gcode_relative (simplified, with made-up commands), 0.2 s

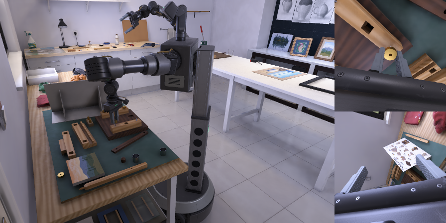R 550 -283 591, 60 62 -50, -1 -63 -78, 110. L 367 341 116, 1 -1 -100, 26 97 0, 25. Base. Camera -204 1394 736, 21 -88 -43, -97 -24 1

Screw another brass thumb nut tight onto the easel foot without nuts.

T2 G91 G1 X0.4 Y0.1 Z-5.5 A0.0 B0.0 C0.0 S0.0
